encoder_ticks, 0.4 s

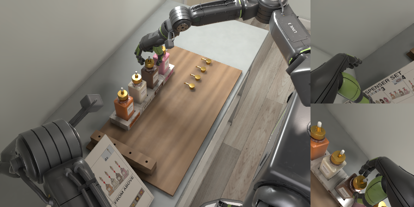R joints 104 49 -108 90 84 -49 26, 592 -233 162, -1 0 -100, 95 32 -1, 46, tips 15 16 124, 24 77 125, 6 77 125, -10 40 66, -21 39 60. L joints -12 125 36 95 112 -70 26, 467 354 411, 0 0 -100, -100 0 0, 96, tips 15 12 123, 21 -106 124, 4 -106 125, -13 -107 122, -28 -104 102. Torso joints 443. Base. Camera 158 455 920, 32 -54 -78, -86 -51 -1
3235,2607,820,3070,3000,1488,2349,46,15,16,124,24,77,125,6,77,125,-10,40,66,-21,39,60,1906,3471,2453,3128,3318,1251,2339,96,15,12,123,21,-106,124,4,-106,125,-13,-107,122,-28,-104,102,443,0,0,2048

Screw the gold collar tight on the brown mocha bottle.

3075,2586,1055,2882,3280,1362,1684,46,15,16,124,24,77,125,6,77,125,-10,40,66,-21,39,60,1906,3471,2452,3129,3317,1251,2339,96,15,12,123,21,-106,124,4,-106,125,-13,-107,122,-28,-104,102,444,0,0,2048
